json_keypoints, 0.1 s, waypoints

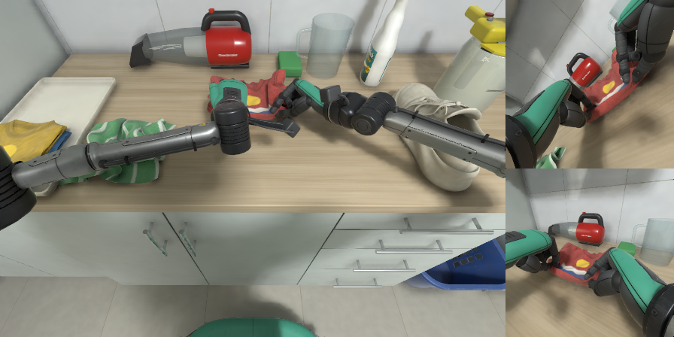R 591 -55 913, 15 69 -71, 93 14 33, 0, tips 5 45 121, 18 51 125, 7 45 63, -10 43 56, -22 42 51. L 588 48 915, 48 18 -86, -88 3 -48, 0, tips 5 -45 121, 18 -50 124, 7 -45 63, -10 -43 56, -22 -41 51. Base. Head 0 46. Camera 131 0 1293, 60 0 -80, 0 -100 0
{"right": {"points": [574.0, -138.0, 998.0, 582.1, -56.6, 909.7, 600.7, -53.7, 916.3], "thumb": [5.0, 45.0, 121.1], "index": [18.0, 51.2, 125.0], "middle": [6.8, 44.8, 62.7], "ring": [-9.8, 42.6, 55.6], "little": [-22.0, 42.1, 50.6]}, "left": {"points": [531.1, 25.9, 1018.0, 579.5, 48.1, 910.0, 597.0, 47.4, 919.6], "thumb": [5.4, -45.4, 121.2], "index": [17.5, -50.5, 124.4], "middle": [6.8, -45.2, 62.6], "ring": [-10.1, -43.1, 55.9], "little": [-21.8, -41.5, 50.7]}, "base": [0.0, 0.0, 0.000], "head": [0.001, 0.801]}

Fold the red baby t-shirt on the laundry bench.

{"right": {"points": [566.5, -139.6, 992.5, 575.2, -57.4, 905.0, 593.9, -54.6, 911.7], "thumb": [16.8, 54.5, 118.7], "index": [19.3, 37.7, 119.0], "middle": [6.6, 43.6, 64.1], "ring": [-10.0, 42.6, 55.6], "little": [-21.1, 40.4, 52.1]}, "left": {"points": [527.5, 25.3, 1014.6, 573.6, 47.9, 905.7, 591.4, 47.2, 914.9], "thumb": [16.5, -55.0, 117.7], "index": [19.0, -38.8, 119.3], "middle": [6.8, -44.5, 63.2], "ring": [-10.3, -43.4, 55.7], "little": [-20.9, -40.3, 52.0]}, "base": [-0.1, -0.3, 0.000], "head": [0.009, 0.800]}
